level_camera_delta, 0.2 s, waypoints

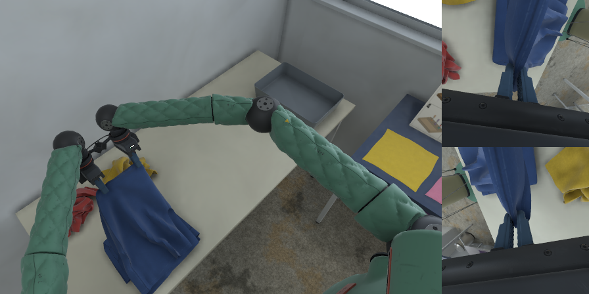R -315 929 604, 25 94 -24, -69 34 63, 8. L -415 928 496, 25 94 -23, 69 -35 -64, 9. Base. Camera 1219, 0 81 59, 100 1 0

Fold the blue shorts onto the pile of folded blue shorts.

R500500501501500500499 L500500502500500500497 B500500500
